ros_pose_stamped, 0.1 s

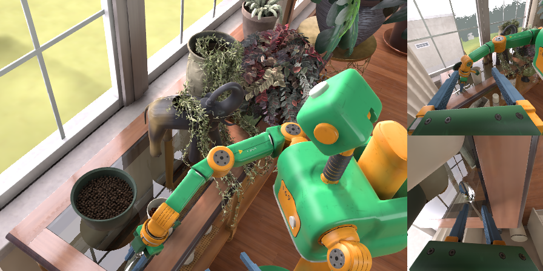R 543 -19 17, 42 4 -91, -36 92 -13, 30. L 341 150 279, 29 -94 -16, -96 -28 -8, 80. Camera 523 484 1089, -20 -65 -73, -97 22 7
right_pose: {position: {x: 0.5426, y: -0.0191, z: 0.0170}, orientation: {x: -0.195, y: 0.957, z: -0.023, w: 0.215}}
right_gripper: {position: 0.0304}
left_pose: {position: {x: 0.3407, y: 0.1504, z: 0.2788}, orientation: {x: 0.595, y: -0.478, z: 0.536, w: 0.361}}
left_gripper: {position: 0.0800}

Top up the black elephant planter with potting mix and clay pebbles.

right_pose: {position: {x: 0.5416, y: -0.0201, z: 0.0085}, orientation: {x: -0.197, y: 0.958, z: -0.027, w: 0.208}}
right_gripper: {position: 0.0310}
left_pose: {position: {x: 0.3427, y: 0.1506, z: 0.2780}, orientation: {x: 0.595, y: -0.478, z: 0.535, w: 0.361}}
